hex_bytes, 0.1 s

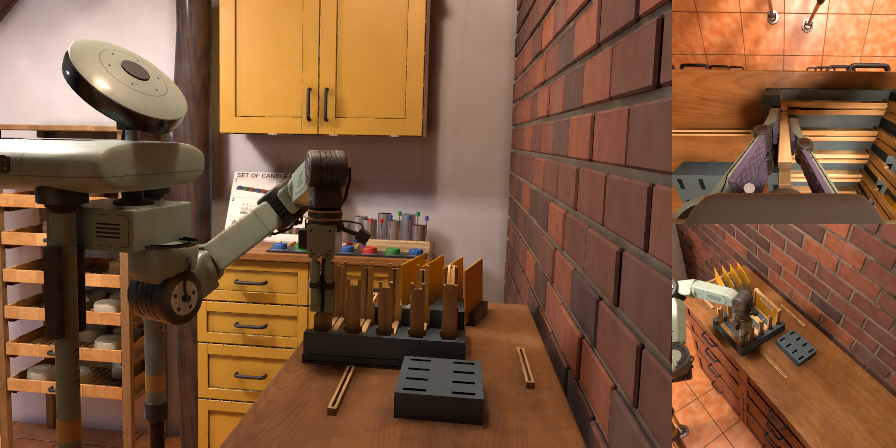R -18 302 1281, 0 100 0, 17 0 99, 8. Base. Camera 411, 0 12 99, 100 -2 0

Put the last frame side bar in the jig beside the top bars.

80680081B800800800FFF800800800
